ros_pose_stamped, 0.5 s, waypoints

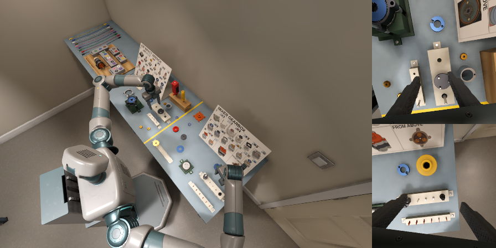R 603 -239 152, 0 0 -100, 0 -100 0, 128. L 442 486 106, -1 0 -100, 97 26 -1, 67. Base. Camera 345 -317 1173, 20 45 -87, 91 -42 -1
right_pose: {position: {x: 0.6026, y: -0.2391, z: 0.1524}, orientation: {x: 1.000, y: -0.001, z: -0.001, w: 0.001}}
right_gripper: {position: 0.1280}
left_pose: {position: {x: 0.4418, y: 0.4858, z: 0.1064}, orientation: {x: -0.609, y: -0.794, z: 0.003, w: 0.003}}
left_gripper: {position: 0.0665}
base: {forward: 0.0000, left: 0.0000, turn_left: 0.000}

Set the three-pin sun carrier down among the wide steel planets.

right_pose: {position: {x: 0.6023, y: -0.2392, z: 0.1526}, orientation: {x: 1.000, y: -0.001, z: -0.001, w: 0.000}}
left_pose: {position: {x: 0.4699, y: 0.4574, z: 0.0744}, orientation: {x: -0.609, y: -0.793, z: 0.002, w: 0.000}}
